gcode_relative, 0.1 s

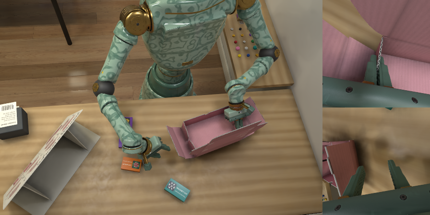R 531 -263 68, 14 60 -78, 14 -80 -59, 47. L 542 120 47, 70 2 -72, 3 -100 0, 2. Base. Camera 815 -451 1243, -38 20 -91, 33 94 7

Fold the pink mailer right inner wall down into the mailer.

T1 G91 G1 X-0.7 Y17.8 Z4.9 A-1.9 B-2.0 C-0.6 S57.9
T2 G91 G1 X0.0 Y0.0 Z0.0 A0.0 B0.0 C0.0 S0.0
